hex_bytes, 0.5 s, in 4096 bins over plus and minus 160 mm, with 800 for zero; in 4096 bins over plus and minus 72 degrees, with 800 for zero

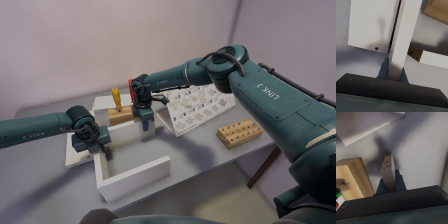R -102 504 468, -6 100 -2, 40 1 -91, 18. L -264 517 351, -7 98 16, 91 0 40, 18. Base. Head -22 42. Camera 578, 0 67 74, 100 0 0

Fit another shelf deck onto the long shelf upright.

7F07D680F8007ED802FFF7FD82280F7EE808811FFF800800800800800
